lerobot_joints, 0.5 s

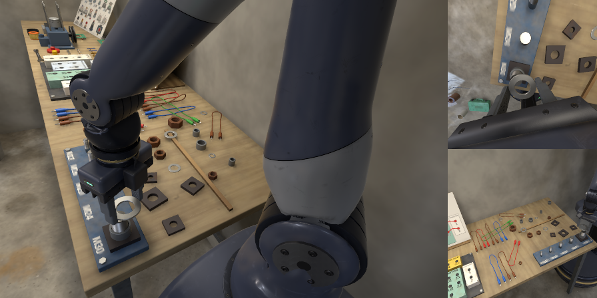R joints -26 20 120 -1 39 3, 326 128 106, 2 0 -100, 40 -92 1, 55. Torso joints 550. Base. Camera 14 225 483, 55 -59 -59, -65 -75 15
{"j1.pos": -25.9, "j2.pos": 20.4, "j3.pos": 119.6, "j4.pos": -0.9, "j5.pos": 39.4, "j6.pos": 3.1, "grip.pos": 50, "t1.pos": 549.6, "forward.pos": 0.0, "left.pos": 0.0, "turn_left.pos": 0.0}

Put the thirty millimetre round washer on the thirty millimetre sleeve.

{"j1.pos": -27.8, "j2.pos": 23.7, "j3.pos": 118.4, "j4.pos": -0.4, "j5.pos": 37.1, "j6.pos": 0.7, "grip.pos": 41, "t1.pos": 549.6, "forward.pos": 0.0, "left.pos": 0.0, "turn_left.pos": 0.0}
